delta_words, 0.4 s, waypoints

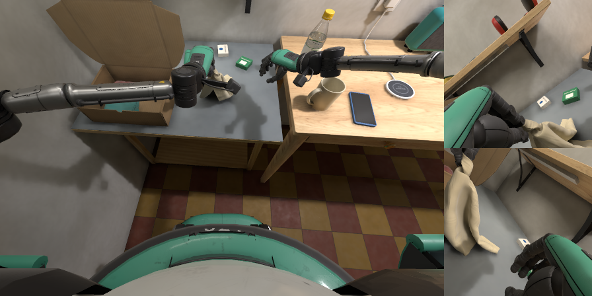R 166 441 527, -28 92 28, -65 -39 65, 20, tips 15 30 125, 21 64 126, 4 64 125, -13 65 121, -28 67 109. L -39 367 461, 7 85 53, -10 53 -84, 0, tips 15 -42 126, 23 -52 126, 5 -47 126, -13 -47 122, -27 -49 110. Base. Head 0 55. Camera 542, 0 89 45, 100 0 0

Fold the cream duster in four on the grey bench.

R right 0 open 1t500500500i500500500m500500500r500499500l500500500 L right 4 up 44 away 1 tipaway 5 cw 6 tipright 1t503466484i496521491m499508495r500500500l500500500 B500500500
